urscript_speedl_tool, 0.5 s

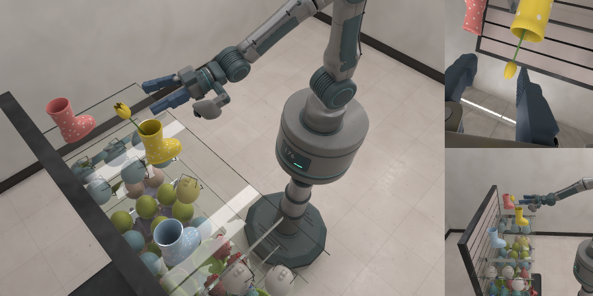R -182 669 640, -86 22 -46, 47 2 -88, 72. Camera 1068, 0 80 60, 100 0 0

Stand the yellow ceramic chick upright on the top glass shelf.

speedl(in_tool([0.190, -0.036, -0.100, -0.39, -0.02, -0.08]), a=5)
rq_move(0)
